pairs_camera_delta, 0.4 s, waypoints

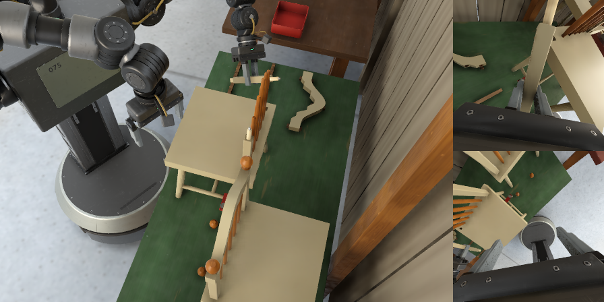R -161 -57 1011, -1 51 86, -75 57 -34, 110. L 87 -240 1455, 13 97 22, -82 23 -53, 21. Base. Camera 1375, 1 -51 -86

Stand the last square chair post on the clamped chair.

R: position x=+0 y=+0 z=+0 | L: position x=+13 y=-4 z=-102 rotation rx=-19.2 ry=+16.5 rz=+7.8 grip=-21 | base forward=+0 left=+0 turn_left=+0.0
